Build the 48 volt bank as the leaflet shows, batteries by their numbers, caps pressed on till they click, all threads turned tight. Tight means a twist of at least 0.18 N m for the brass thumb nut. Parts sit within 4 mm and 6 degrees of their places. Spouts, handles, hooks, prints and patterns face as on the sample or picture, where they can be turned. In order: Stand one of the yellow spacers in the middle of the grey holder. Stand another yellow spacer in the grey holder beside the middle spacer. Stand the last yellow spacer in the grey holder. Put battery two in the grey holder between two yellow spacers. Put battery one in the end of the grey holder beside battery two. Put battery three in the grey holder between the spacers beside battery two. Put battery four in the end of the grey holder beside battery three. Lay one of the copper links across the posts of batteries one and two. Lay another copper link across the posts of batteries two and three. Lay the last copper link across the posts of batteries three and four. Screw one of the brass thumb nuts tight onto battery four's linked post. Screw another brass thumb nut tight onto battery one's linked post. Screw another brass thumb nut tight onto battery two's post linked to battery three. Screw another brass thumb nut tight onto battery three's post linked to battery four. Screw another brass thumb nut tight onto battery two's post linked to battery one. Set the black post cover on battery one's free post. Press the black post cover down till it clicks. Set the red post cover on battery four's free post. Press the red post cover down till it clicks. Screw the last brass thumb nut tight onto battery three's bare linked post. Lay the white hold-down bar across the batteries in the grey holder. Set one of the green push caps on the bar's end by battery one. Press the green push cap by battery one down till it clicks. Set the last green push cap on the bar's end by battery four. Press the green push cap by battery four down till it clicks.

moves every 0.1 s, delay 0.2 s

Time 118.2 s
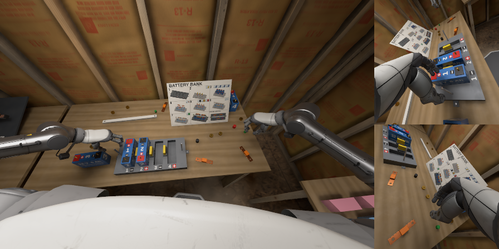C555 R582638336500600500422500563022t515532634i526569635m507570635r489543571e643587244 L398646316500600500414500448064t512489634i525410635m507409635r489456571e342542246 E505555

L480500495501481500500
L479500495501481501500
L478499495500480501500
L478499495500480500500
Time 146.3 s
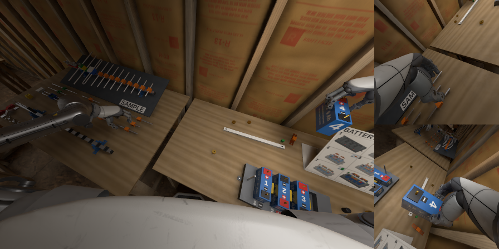C555 R655592336512599493415514551045t514520634i527581635m508581635r489546560e651550247 L407638347500600500425500434055t513484634i526414635m507414635r489457571e345564258 E505555

R507505478500519500500t509555474
R506505478500520500500t509555474
R506505478500520500500t509555474
R506505478500520500500t509555474
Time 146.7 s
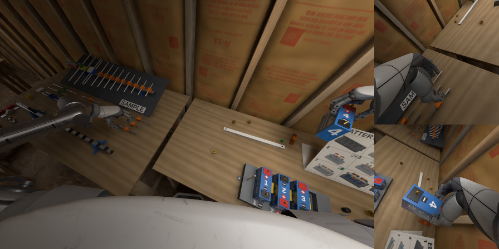C555 R658597327509599489434514574045t514520634i527581635m508581635r489546560e652541231 L407638347500600500425500434055t513484634i526414635m507414635r489457571e344564259 E505555

R505506478500520500500t509555474
R504506478500520500500t509555474e497491475
R504507477500520500500t509555474e499512471
R505506477500520500500t509555474e499517471
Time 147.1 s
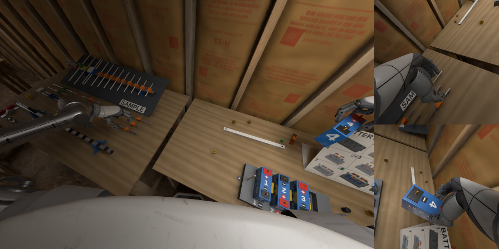C555 R661600320506599487455514588045t514520634i527581635m508581635r489546560e651531223 L407638347500600500425500434055t513484634i526414635m507414635r489457571e345564259 E505555

R505505477500520500500t509555474e498514474
R504505478500520500500t509555474e497513475
R503506478500519500500t509555474e496512476
R502506478500519500500t509555474e495511476
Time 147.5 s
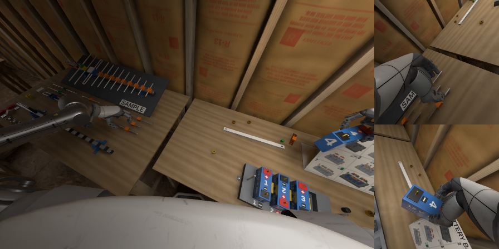C555 R663604311502599486483514598045t514520634i527581635m508581635r489546560e650537210 L407638348500600500425500434055t513484634i526414635m507414635r489457571e345565259 E505555

R501506477500520500500t509555474e494510476
R501506477500520500500t509555474
R500507477500520500500t509555474
R500507478500520500500t509555474e493521481
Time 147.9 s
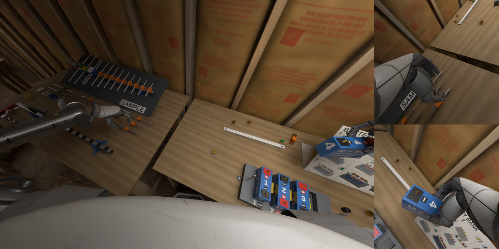C555 R665608302498599486512514598045t514520634i527581635m508581635r489546560e648542199 L407638348500600500425500434055t513484634i526414635m507414635r489457571e345564259 E505555

R500507478500520500500t509555474e492528482
R499507478500520500500t509555474
R497507477500520500500t509555474
R496506477500520500500t509555474
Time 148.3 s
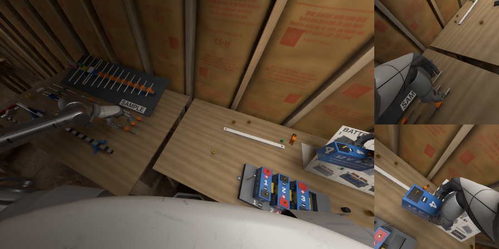C555 R665613292494599488543514589045t514520634i527581635m508581635r489546560e643554188 L407638348500600500425500434055t513484634i526414635m507414635r489457571e345565259 E505555

R496507478499520500500t509555474
R496507478499520500500t509555474
R495507478500520501500t509555474
R493507478500519501500t509555474
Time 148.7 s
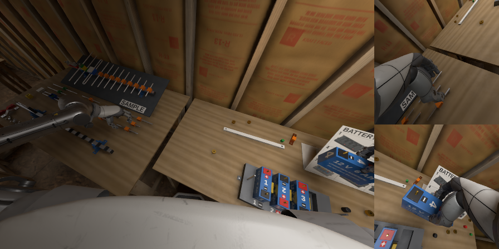C555 R664617283491599489567514573045t514520634i527581635m508581635r489546560e640559181 L407638348500600500425500434055t513484634i526414635m507414635r489457571e345565259 E505555

R492507478500519500500t509555474
R492506478500520500500t509555474
R491506479500520500500t509555474
R490506479500520500500t509555474i496469491
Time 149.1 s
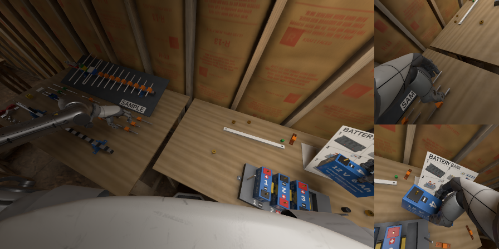C555 R662621274488599493585514551045t514520634i527581635m508581635r489546560e635565176 L407638348500600500425500434055t513484634i526414635m507414635r489457571e345565259 E505555

R489506480500520500500t509555474e493508493
R488507480500520500500t509555474
R488506480499520500500t509555474i496469490
R487507481499519501500t509555474
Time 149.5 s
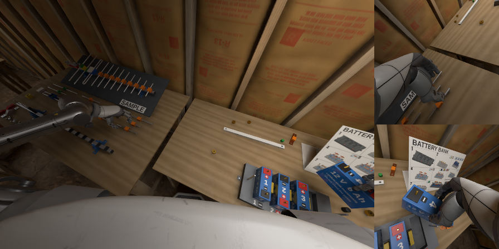C555 R658624267487599496595514527045t514520634i527581636m508581635r489546560e632569173 L407638348500600500425500434055t513484634i526414635m507414635r489457571e345565259 E505555

R487507482500519501500t509555474
R487509482500520500500t509555474
R488510482500520500500t509555474e494510498
R488511483500520500500t509555474e496506499
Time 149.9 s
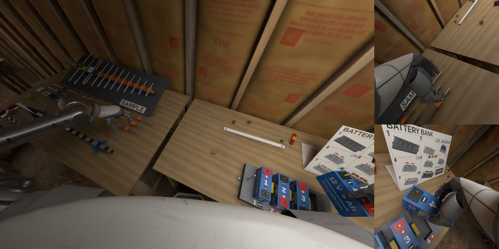C555 R653628260486599500599514499045t514520634i527581636m508581635r489546560e629575171 L407638348500600500425500434055t513484634i526414635m507414635r489457571e345565259 E505555

R489512484500520500500t510555474e495510500
R490517485500518501500t510555474e492516500
R491524486499516501500t510555474e490520500
R493528490499510500500t510555474e490518500
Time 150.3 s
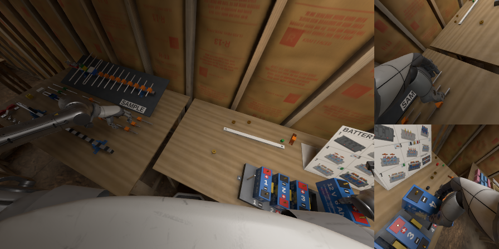C555 R648636253487599505594514468045t514520634i527581636m508581635r489546560e625582170 L407638348500600500425500434055t513484634i526414635m507414635r489457571e345565260 E505555

R496531495500504500500t510555474e492514500
R498526497t510555474e494510500
R499517498t510555474e496506500
R500507499t510555474e498503500
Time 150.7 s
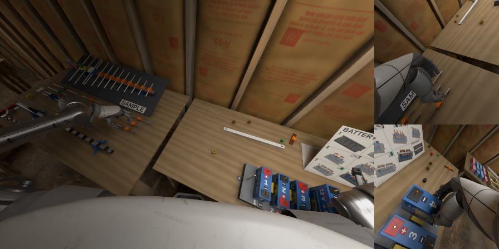C555 R646649250487599505590514459045t514520634i527581636m508581635r489546560e621588170 L407638348500600500425500434055t513484634i526414635m507414635r489457571e345565260 E505555

Rt510555474e499501500
R499497499t510555474
Rt510555474
Rt510555474
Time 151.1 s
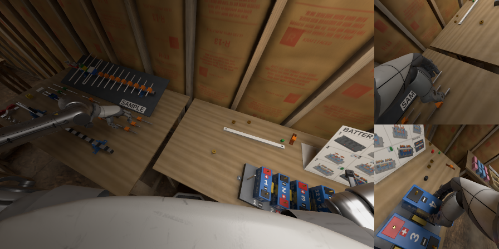C555 R647652250487599505590514459045t514520634i527581636m508581635r489546560e621589170 L407638348500600500425500434055t513484634i526414635m507414635r489457571e345565260 E505555

Rt510555474
Rt510555474
Rt510555474
Rt510555474
Rt510555474
Rt510555474
Rt510555474
R500497499t510555474
R501497500t510555474
Rt510555474
hold
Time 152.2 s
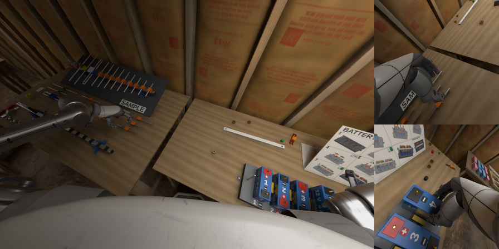C555 R647652250487599505590514459045t514520634i527581636m508581635r489546560e621589170 L407638348500600500425500434055t513484634i526414635m507414635r489457571e345565260 E505555

hold
R499497497502501498500
R499498495503502497500
R499498495503502497500
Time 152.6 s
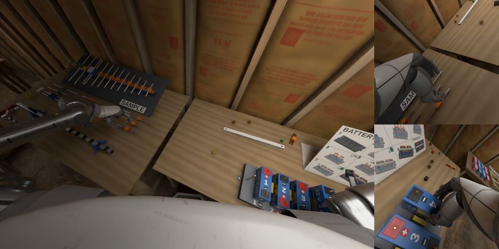C555 R647652250487599505590514459045t514520634i527581636m508581635r489546560e621589170 L407638348500600500425500434055t513484634i526414635m507414635r489457571e345565260 E505555

R499498496503502497500
hold
hold
hold
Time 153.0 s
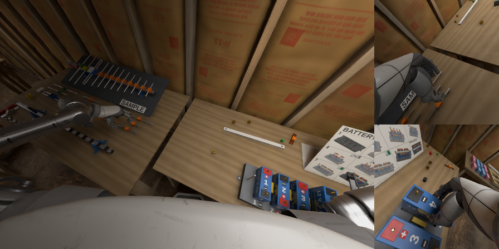C555 R647652249492599510590512457045t514520634i527581636m508581635r489546560e618590168 L407638348500600500425500434055t513484634i526414635m507414635r489457571e345565260 E505555

hold
hold
hold
hold
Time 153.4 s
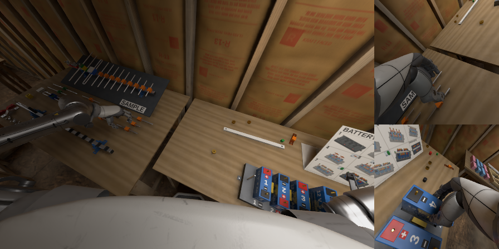C555 R647652249492599510589512457045t514520634i527581636m508581635r489546560e618590168 L407638348500600500425500434055t513484634i526414635m507414635r489457571e345565260 E505555

R497499499
R495501499
R496504499
R499507499e500501501
R500510499e499503502
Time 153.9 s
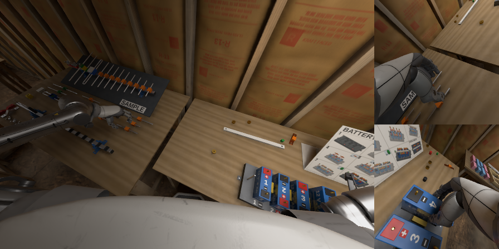C555 R646653249492599509589512457045t514520634i527581636m508581635r489546560e617591168 L407638348500600500425500434055t513484634i526414635m507414635r489457571e345565260 E505555

R500513499e498505502
R499514499e497506502
R499513498e496506502
R499507498e498503501
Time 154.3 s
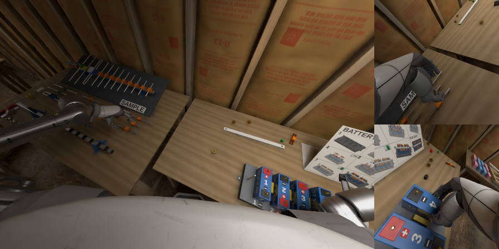C555 R646659249492599509589512457045t514520634i527581636m508581635r489546560e616593169 L407638348500600500425500434055t513484634i526414635m507414635r489457571e345565260 E505555

R499501498e499501500
Re500499500
hold
R500498499
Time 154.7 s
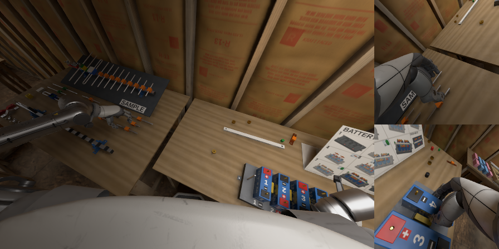C555 R646662249492599510589512457045t514520634i527581636m508581635r489546560e616594169 L407638348500600500425500434055t513484634i526414635m507414635r489457571e345565260 E505555

hold
R499500499t505531492i498484497m498484496
Rt500501500i500500501m500499500
Rt500499500i500501500m501500500
Rm501500500
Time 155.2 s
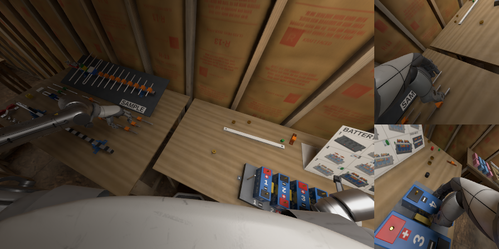C555 R646663249492599510589512457047t514520634i527582636m507583636r489546560e616594169 L407638348500600500425500434055t513484634i526414635m507414635r489457571e345565260 E505555

Rt500500499i500500499
Rt500499500m500500499
Rt499496499i500503499m499504499r500500501
Rt499493500i499506500m499507499r500498505
Rt499496500i499506500m498507500r500497507
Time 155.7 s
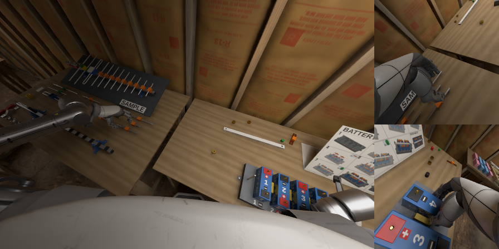C555 R646663249492599510590512457051t513518634i527584636m509585635r489546560e616594169 L407638348500600500425500434055t513484634i526414635m507414635r489457571e345565260 E505555

Rt500500501i499502500m499502500r500497507
R501496499i500498500m499498501r500499506
R501490499i500496500m500497500r500500504
R500481499t500501500m500497500
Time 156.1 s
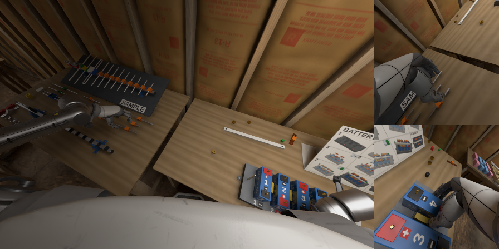C555 R646662249492599510590512457060t513514634i526589635m507590635r489543568e616594169 L407638348500600500425500434055t513484634i526414635m507414635r489457571e345565260 E505555

R500470499t500501500m500497500r500500501e507488497
R500463499r500500501e509484497
R500461499e509484498
R500467499e507488499
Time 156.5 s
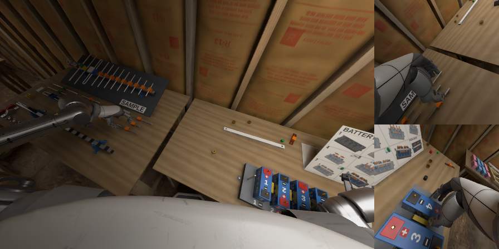C555 R646651249492599510590512457056t513515634i526586636m507587635r489543571e618590168 L407638348500600500425500434055t513484634i526414635m507414635r489457571e345565260 E505555

R500476499e505492500
R500486499e503495500
R501494499
hold
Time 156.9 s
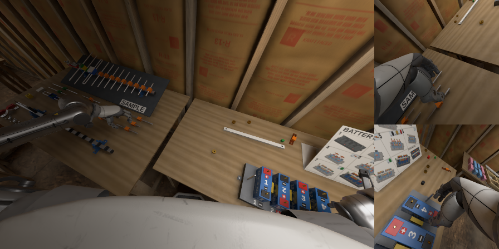C555 R646641249492599510590512457055t513515634i526586636m507586635r489543571e620586167 L407638348500600500425500434055t513484634i526414635m507414635r489457571e345565260 E505555

hold
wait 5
B500499498
B501497492
B503493482
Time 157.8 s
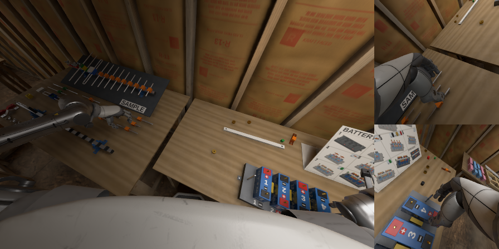C555 R646640249492599510590512457055t513515634i526586636m507586635r489543571e620586167 L407638348500600500425500434055t513484634i526414635m507414635r489457571e346565260 E505555

B505489472
B507485463
B508481455
B509478446
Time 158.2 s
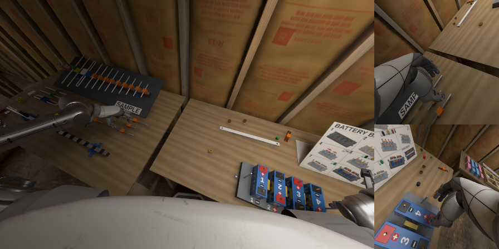C555 R646640249492599510590511457055t513515634i526586636m507586635r489543571e621586168 L408639348500600500425500434055t513484634i526414635m507414635r489457571e346565260 E505555

B510475439
B511472433
B511470427
B511468422
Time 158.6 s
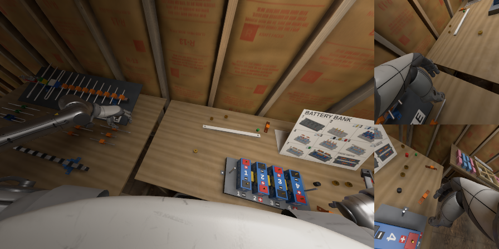C555 R646640249492599510590512457055t513515634i526586636m507586635r489543571e621586164 L407638348500600500425500434055t513484634i526414635m507414635r489457571e349565264 E505555

B512467419
B513466417
B513465415
B513465415
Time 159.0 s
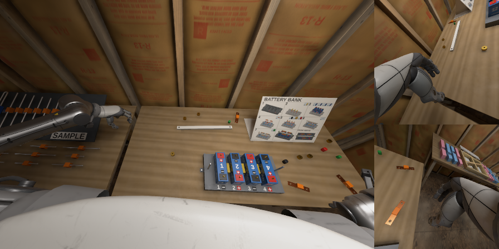C555 R646640249492599510590512457055t513515634i526586636m507586635r489543571e621586164 L407638348500600500425500434055t513484634i526414635m507414635r489457571e349565265 E505555

B513465416
B512466418
R500500498 B512468422
B511470426
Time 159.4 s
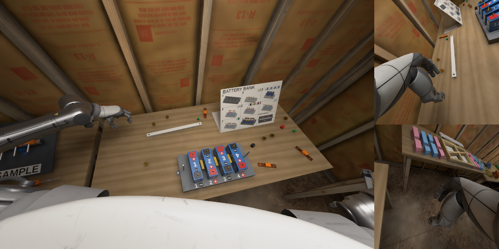C555 R646640249492599510590512457055t513515634i526586636m507586635r489543571e620586166 L407638348500600500425500434055t513484634i526414635m507414635r489457571e345565259 E505555

B511472432
B510475438
B509478445
B507481453
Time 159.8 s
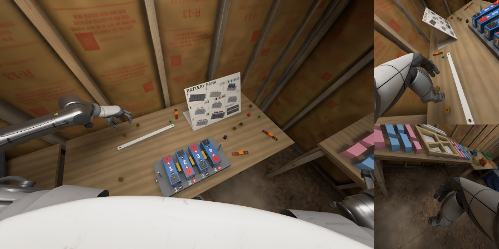C555 R646640249492599510589512457055t513515634i526586636m507586635r489543571e620586166 L407638348500600500425500434055t513484634i526414635m507414635r489457571e345565259 E505555

B506484462
B505488471
B504492481
B502497490
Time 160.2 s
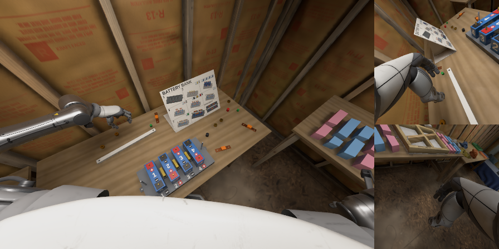C555 R646641249492599510589512457055t513515634i526586636m507586635r489543571e620586166 L407638348500600500425500434055t513484634i526414635m507414635r489457571e346565261 E505555

hold
hold
hold
hold
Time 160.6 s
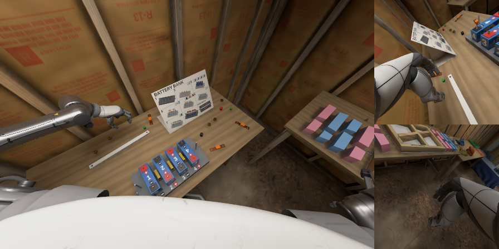C555 R646641249492599510589512457055t513515634i526586636m507586635r489543571e619586167 L407638348500600500425500434055t513484634i526414635m507414635r489457571e345565259 E505555

hold
hold
hold
hold
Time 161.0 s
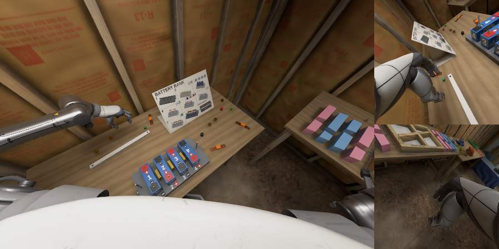C555 R646640249492599510590512457055t513515634i526586636m507586635r489543571e620586167 L407638348500600500425500434055t513484634i526414635m507414635r489457571e345565260 E505555

L503504506500502500500
L507510514500504500500t501496500i500504500m500504500
L512518526500506500500t501493500i500508500m500507500
L516523535500508500500t502490500i500510500
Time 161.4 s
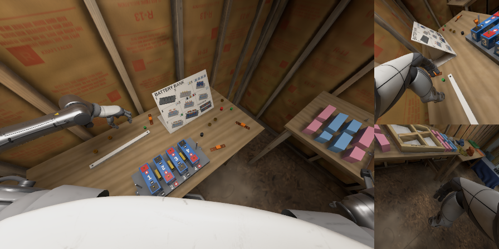C555 R646640249492599510590512457055t513515634i526586636m507586635r489543571e620586167 L408639349500600500424500435055t513484634i526414635m507414635r489457571e346566261 E505555

L519527541500510500500t501487498i499506500m500506499r500499499
L520529542501511500500t500501500i500500501m500501500r500500501
L520529542501511500500t500502500i500501500m500503500r500500501
L519529542501510500500t500496500i500504500m500503500r500500501
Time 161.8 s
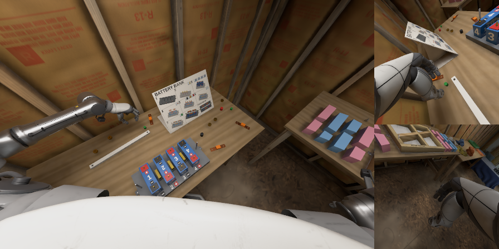C555 R646640249492599510590512457055t513515634i526586636m507586635r489543571e620586167 L414649362500600499417500444036t514474634i526423635m507421635r489457571e354579275 E505555

L519529542501510500500t502472492i498515496m499513496r500499497
L519530540501510501500t500500501i500501500m500501500r500500499
L515529532501508501500t499507502r500500501
L511526523501506501500
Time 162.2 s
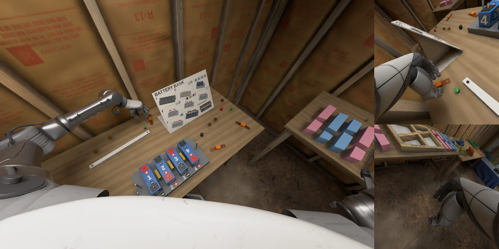C555 R646640249492599510590512457055t513515634i526586636m507586635r489543571e620586167 L423663383501600499409501459014t517461631i524431634m506430633r489456570e374592298 E505555

L505520512r500500501
L501513503i500499500
L498506499501500500500
hold
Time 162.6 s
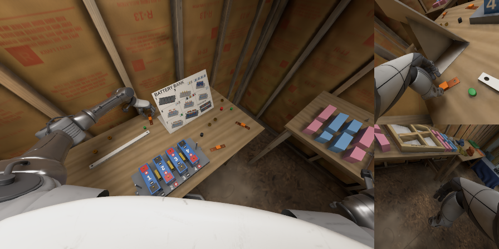C555 R646640249492599510589512457055t513515634i526586636m507586635r489543571e619586166 L427673391500600499406500466033t515474634i525425635m507425635r489456572e385596305 E505555

hold
hold
hold
hold
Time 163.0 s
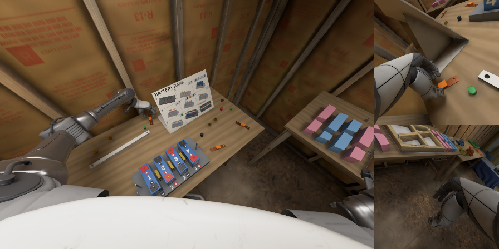C555 R646640249492599510589512457055t513515634i526586636m507586635r489543571e620586166 L427674391500600500406500466033t515474634i525424635m507425635r489456572e385596305 E505555

hold
L500507499
L501515499
L501517500500499500500
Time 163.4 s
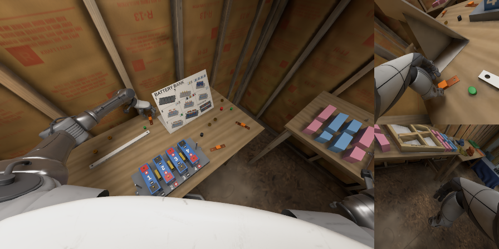C555 R646640249492599510590512457055t513515634i526586636m507586635r489543571e620586166 L426675391500600500406500466033t515474634i525424635m507425635r489456572e386596305 E505555

L500514500t501497500i500501500m500501501
L500508499t501494500i500505500m500504501
L499503498t501494500
L499500499t501495500i500505500m500506500
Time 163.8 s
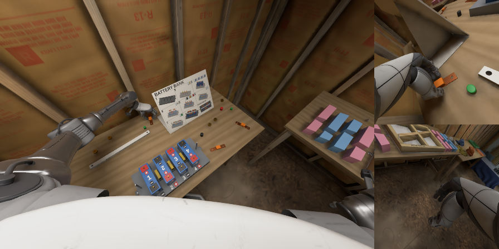C555 R646640249492599510590512457055t513515634i526586636m507586635r489543571e620586166 L427682391500600500406500465031t515472634i525425635m507425635r489456572e389599306 E505555

Lt501495500i500505500m500506500
Lt501495500i500505500m500506500
Lt500500499i500502500m500501499
Lt501492498i499503499m500504498r500500499
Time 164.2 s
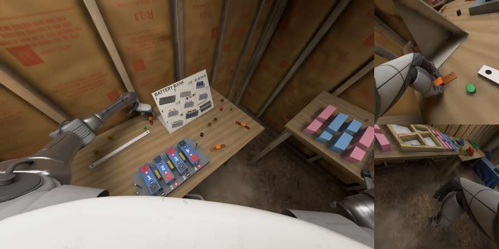C555 R646640249492599510589512457055t513515634i526586636m507586635r489543571e620586166 L427682392500600500406500465020t516467635i526431636m507431636r489456572e390599306 E505555

Lt502484495i499506498m500507497r500500497
Lt502478493i499509497m499510496
Lt502480493r500500497
Lt502480493i499510497m499511496r500500497
L500498499t502480494r500500497
